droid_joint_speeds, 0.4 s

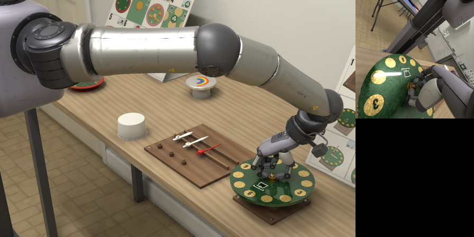R joints 104 51 27 61 -26 -82 -146, 426 -356 59, 0 0 -100, -62 79 0, 6, tips 14 25 90, 15 51 91, 6 36 57, -8 34 51. Torso joints 828. Base. Camera -325 -1058 747, 52 72 -47, 80 -60 -4

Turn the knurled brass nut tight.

[0.67, 0.63, -0.41, 0.75, 0.15, 1.15, 1.39, 1.00, 0.000, 0.000, 0.000, 0.000, 0.000, 0.000, 0.000, 0.000, -0.004, 0.000, 0.003, -0.005, 0.000, 0.000, 0.000, 0.000]
